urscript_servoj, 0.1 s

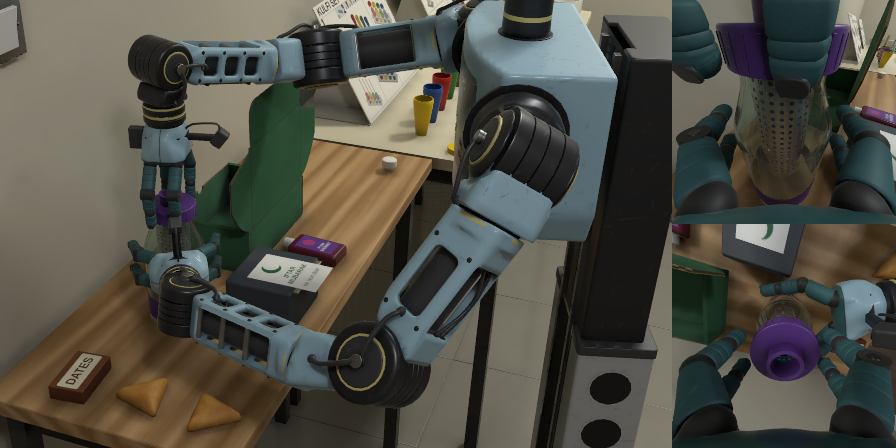R joints 75 12 -66 71 -112 103 143, 539 -42 197, 0 0 -100, 0 100 0, 78, tips 19 -47 131, 19 47 131, -19 47 131, -19 -47 131. L joints 29 22 -45 78 -70 40 -171, 537 -41 112, 28 -94 -21, -96 -28 0, 108, tips 19 62 131, 19 -62 131, -19 -62 131, -19 62 131. Torso joints 751. Base. Camera 219 1139 827, 5 -88 -48, -100 -7 2
servoj([1.3005, 0.2046, -1.1544, 1.2388, -1.9506, 1.8062, 2.5010]) # right
rq_move(77) # right
set_thumb([0.019, -0.047, 0.131]) # right
set_index([0.019, 0.047, 0.131]) # right
set_middle([-0.019, 0.047, 0.131]) # right
set_ring([-0.019, -0.047, 0.131]) # right
servoj([0.5051, 0.3897, -0.7812, 1.3663, -1.2169, 0.6953, -2.9791]) # left
rq_move(8) # left
set_thumb([0.019, 0.062, 0.131]) # left
set_index([0.019, -0.062, 0.131]) # left
set_middle([-0.019, -0.062, 0.131]) # left
set_ring([-0.019, 0.062, 0.131]) # left
set_torso([0.751])
set_base([0.000, 0.000, 0.0000])

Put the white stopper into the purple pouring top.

servoj([1.3262, 0.1962, -1.1469, 1.2306, -1.9323, 1.8359, 2.4781]) # right
rq_move(78) # right
set_thumb([0.019, -0.048, 0.131]) # right
set_ring([-0.019, -0.048, 0.131]) # right
servoj([0.4543, 0.4326, -0.7557, 1.4341, -1.2087, 0.6611, -2.9803]) # left
set_index([0.019, -0.062, 0.132]) # left
set_middle([-0.019, -0.063, 0.132]) # left
